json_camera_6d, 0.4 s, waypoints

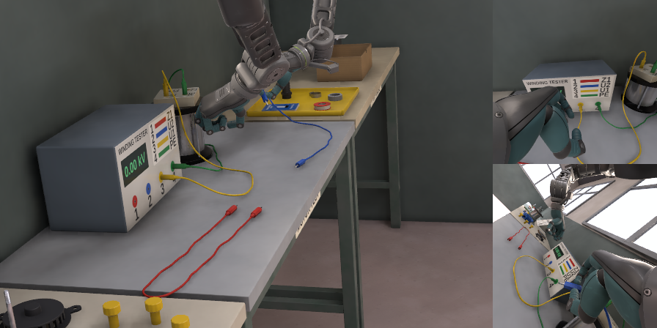R 34 -165 2028, -54 84 8, -56 -28 -78, 2, tips 18 34 106, 19 57 108, 7 45 63, -10 43 56. L -53 -73 1774, 7 68 73, 100 -8 -2, 12, tips 18 -27 107, 17 -66 108, 7 -44 74, -10 -40 66. Base. Camera 1422, -9 -95 -31
{"right": {"position": [0.034, -0.165, 2.028], "rotation": [0.630, 0.464, -0.623, -0.561, -0.284, -0.778], "gripper": 0.002, "thumb": [0.018, 0.034, 0.106], "index": [0.019, 0.057, 0.108], "middle": [0.007, 0.045, 0.063], "ring": [-0.010, 0.043, 0.056]}, "left": {"position": [-0.053, -0.073, 1.774], "rotation": [-0.048, -0.726, 0.686, 0.996, -0.082, -0.017], "gripper": 0.012, "thumb": [0.018, -0.027, 0.107], "index": [0.017, -0.066, 0.108], "middle": [0.007, -0.044, 0.074], "ring": [-0.010, -0.040, 0.066]}, "base": [0.000, 0.000, 0.000]}

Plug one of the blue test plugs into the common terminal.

{"right": {"position": [-0.012, -0.204, 2.039], "rotation": [0.736, 0.639, -0.225, -0.173, -0.144, -0.974], "gripper": 0.000, "thumb": [0.019, 0.040, 0.103], "index": [0.020, 0.051, 0.105], "middle": [0.007, 0.045, 0.063], "ring": [-0.010, 0.042, 0.056]}, "left": {"position": [-0.053, -0.073, 1.774], "rotation": [-0.048, -0.725, 0.687, 0.996, -0.082, -0.017], "gripper": 0.012, "thumb": [0.018, -0.028, 0.107], "index": [0.017, -0.066, 0.107], "middle": [0.007, -0.044, 0.074], "ring": [-0.010, -0.040, 0.067]}, "base": [0.000, 0.000, 0.000]}
